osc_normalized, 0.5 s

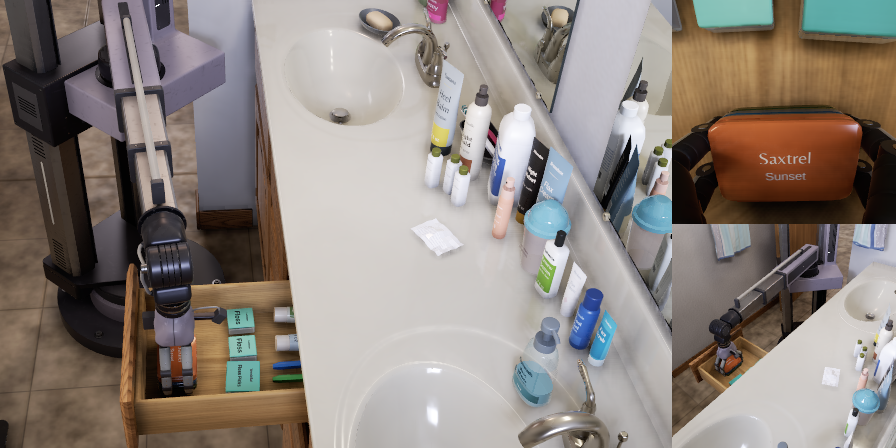R 681 -489 650, 0 0 -100, 71 -70 0, 97, tips 19 -58 148, 18 55 147, -18 56 147, -18 -57 147. Camera 1509 -1216 1921, -43 63 -65, 79 60 5

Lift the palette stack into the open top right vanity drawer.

[0.000, 0.000, 0.000, 0.000, 0.000, 0.000, -0.68, 0.000, -0.067, -0.007, 0.000, 0.089, -0.004, 0.000, 0.090, -0.004, 0.000, -0.096, -0.004]
